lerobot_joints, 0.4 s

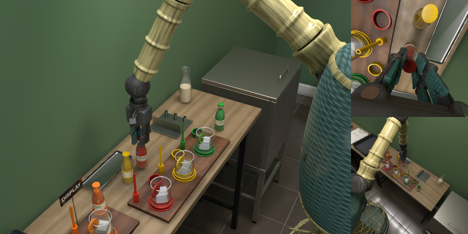R joints 130 16 2 107 -29 -25 -49, 707 -317 984, 0 0 -100, 91 -42 0, 22. Torso joints 793. Base. Camera 463 911 1946, 8 -82 -57, -100 -9 0
{"j1.pos": 130.4, "j2.pos": 16.0, "j3.pos": 2.2, "j4.pos": 107.2, "j5.pos": -29.3, "j6.pos": -25.0, "j7.pos": -49.2, "grip.pos": 20, "t1.pos": 792.5, "forward.pos": 0.0, "left.pos": 0.0, "turn_left.pos": 0.0}

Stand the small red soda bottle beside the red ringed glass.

{"j1.pos": 135.4, "j2.pos": 11.1, "j3.pos": 3.8, "j4.pos": 114.1, "j5.pos": -27.4, "j6.pos": -23.4, "j7.pos": -45.0, "grip.pos": 12, "t1.pos": 792.5, "forward.pos": 0.0, "left.pos": 0.0, "turn_left.pos": 0.0}
